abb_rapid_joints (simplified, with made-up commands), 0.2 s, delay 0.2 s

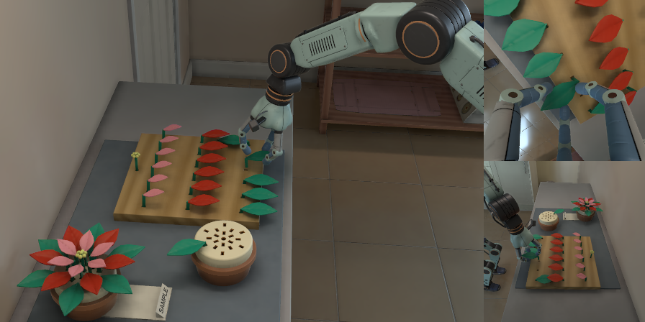R joints 35 48 70 18 46 12, 546 -355 87, 22 1 -98, 53 -84 11, 42, tips 0 -30 146, 25 14 147, -24 15 147. Torso joints 254. Base. Camera 514 913 976, 5 -81 -59, -100 -7 2
MoveAbsJ [35.0,47.8,70.1,18.0,45.9,11.7], v10, fine, tool0;
g_MoveTo 41.6;
Set_thumb [0.0,-29.7,146.4];
Set_index [24.7,14.3,146.5];
Set_middle [-24.1,14.7,147.3];
Set_torso [254.2];
Set_base [0.0,0.0,0.0];

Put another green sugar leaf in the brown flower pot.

MoveAbsJ [34.3,45.3,71.8,17.8,46.8,11.2], v100, fine, tool0;
g_MoveTo 38.9;
Set_thumb [0.0,-28.7,146.7];
Set_index [24.3,14.2,146.4];
Set_middle [-22.2,12.7,146.7];
Set_base [0.1,0.0,0.0];
